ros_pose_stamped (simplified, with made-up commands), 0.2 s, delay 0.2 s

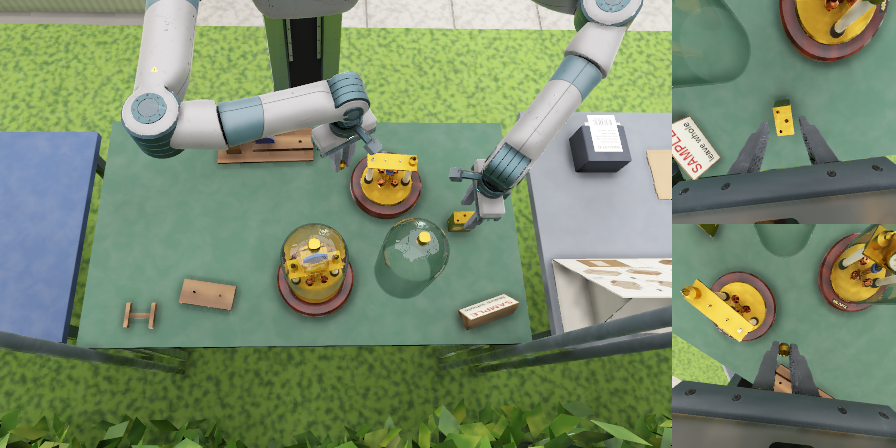R 490 28 188, 1 -1 -100, 38 -93 1, 18. L 620 331 93, 1 0 -100, -99 12 -1, 52. Base. Camera 987 -85 1189, -33 8 -94, 14 99 3
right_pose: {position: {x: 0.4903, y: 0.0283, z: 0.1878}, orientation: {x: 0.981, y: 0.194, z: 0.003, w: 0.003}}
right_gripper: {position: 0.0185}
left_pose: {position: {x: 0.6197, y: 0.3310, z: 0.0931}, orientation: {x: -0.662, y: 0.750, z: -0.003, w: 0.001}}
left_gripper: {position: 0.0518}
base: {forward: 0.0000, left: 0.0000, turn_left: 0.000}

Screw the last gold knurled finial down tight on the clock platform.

right_pose: {position: {x: 0.4744, y: 0.1065, z: 0.2124}, orientation: {x: 0.958, y: 0.286, z: 0.003, w: 0.001}}
right_gripper: {position: 0.0000}
left_pose: {position: {x: 0.6195, y: 0.3311, z: 0.0925}, orientation: {x: -0.661, y: 0.751, z: -0.004, w: 0.002}}
base: {forward: -0.0001, left: 0.0000, turn_left: 0.000}
